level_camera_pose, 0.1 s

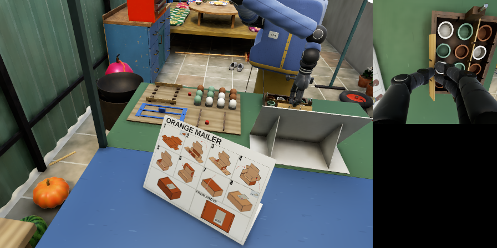R 607 682 1171, 2 100 4, 20 -5 98, 0, tips 0 -11 176, 15 9 178, -15 10 178. Base. Camera 1604, 2 59 81, 100 -3 0
R652671543502600504520495598000t500500500i500500500m500500500 B500500500

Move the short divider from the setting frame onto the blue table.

R651671536502599510521489597000t500504498i500496498m500497499
